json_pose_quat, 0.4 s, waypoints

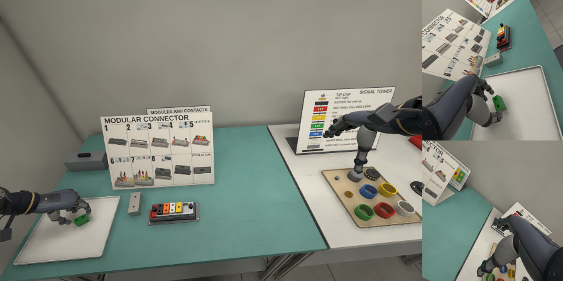R 408 -364 337, 0 0 -100, 100 0 0, 96, tips 15 -12 123, 21 106 124, 4 106 125, -13 107 122, -28 104 102. L 448 418 49, 0 0 -100, -48 88 0, 28, tips 15 -17 124, 15 -76 125, 7 -44 75, -10 -40 66, -22 -39 59. Base. Head -6 43. Camera 132 -8 655, 73 -7 -68, -10 -99 0
{"right": {"position": [0.408, -0.364, 0.337], "rotation": [0.000, 0.707, 0.707, 0.001], "gripper": 0.096, "thumb": [0.015, -0.012, 0.123], "index": [0.021, 0.106, 0.124], "middle": [0.004, 0.106, 0.125], "ring": [-0.013, 0.107, 0.122], "little": [-0.028, 0.104, 0.102]}, "left": {"position": [0.448, 0.418, 0.049], "rotation": [0.001, -0.250, 0.968, -0.002], "gripper": 0.028, "thumb": [0.015, -0.017, 0.124], "index": [0.015, -0.076, 0.125], "middle": [0.007, -0.044, 0.075], "ring": [-0.010, -0.040, 0.066], "little": [-0.022, -0.039, 0.059]}, "base": [0.000, 0.000, 0.000], "head": [-0.102, 0.748]}

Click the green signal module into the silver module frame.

{"left": {"position": [0.448, 0.418, 0.037], "rotation": [0.000, -0.250, 0.968, -0.002], "index": [0.014, -0.077, 0.125], "middle": [0.007, -0.043, 0.075], "little": [-0.021, -0.039, 0.059]}}
